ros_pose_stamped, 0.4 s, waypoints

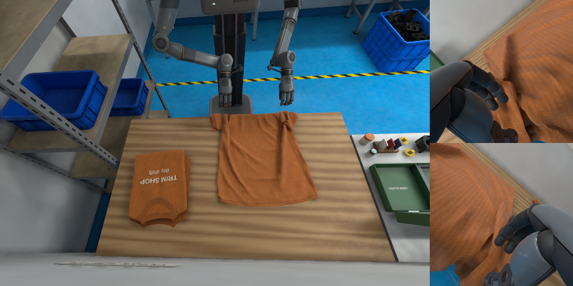R 389 -25 71, 22 -1 -97, 97 -6 22, 38, tips 17 19 123, 26 74 124, 6 74 124, -15 75 121. L 396 283 72, 23 0 -97, -97 -5 -23, 38, tips 17 -20 123, 26 -74 124, 6 -74 124, -15 -74 121. Base. Camera 1143 -27 957, -48 -7 -87, -1 100 -8
right_pose: {position: {x: 0.3888, y: -0.0248, z: 0.0714}, orientation: {x: 0.725, y: 0.680, z: 0.080, w: 0.080}}
right_gripper: {position: 0.0384}
right_thumb: {thumb_x: 0.0167, thumb_y: 0.0193, thumb_z: 0.1234}
right_index: {index_x: 0.0260, index_y: 0.0742, index_z: 0.1242}
right_middle: {middle_x: 0.0056, middle_y: 0.0742, middle_z: 0.1244}
right_ring: {ring_x: -0.0151, ring_y: 0.0746, ring_z: 0.1208}
left_pose: {position: {x: 0.3958, y: 0.2825, z: 0.0718}, orientation: {x: -0.720, y: 0.685, z: -0.085, w: 0.079}}
left_gripper: {position: 0.0377}
left_thumb: {thumb_x: 0.0166, thumb_y: -0.0198, thumb_z: 0.1233}
left_index: {index_x: 0.0260, index_y: -0.0739, index_z: 0.1242}
left_middle: {middle_x: 0.0056, middle_y: -0.0742, middle_z: 0.1242}
left_ring: {ring_x: -0.0150, ring_y: -0.0743, ring_z: 0.1209}
base: {forward: 0.0000, left: 0.0000, turn_left: 0.000}

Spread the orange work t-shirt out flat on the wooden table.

right_pose: {position: {x: 0.4807, y: -0.0998, z: 0.0918}, orientation: {x: 0.756, y: 0.654, z: 0.011, w: 0.011}}
right_gripper: {position: 0.0405}
right_thumb: {thumb_x: 0.0167, thumb_y: 0.0178, thumb_z: 0.1234}
right_index: {index_x: 0.0261, index_y: 0.0757, index_z: 0.1242}
right_middle: {middle_x: 0.0056, middle_y: 0.0760, middle_z: 0.1245}
right_ring: {ring_x: -0.0151, ring_y: 0.0757, ring_z: 0.1208}
left_pose: {position: {x: 0.4821, y: 0.3336, z: 0.0919}, orientation: {x: -0.749, y: 0.662, z: -0.016, w: 0.007}}
left_gripper: {position: 0.0400}
left_thumb: {thumb_x: 0.0166, thumb_y: -0.0177, thumb_z: 0.1233}
left_index: {index_x: 0.0260, index_y: -0.0758, index_z: 0.1242}
left_middle: {middle_x: 0.0056, middle_y: -0.0758, middle_z: 0.1243}
left_ring: {ring_x: -0.0151, ring_y: -0.0761, ring_z: 0.1209}
base: {forward: -0.0002, left: 0.0000, turn_left: 0.000}
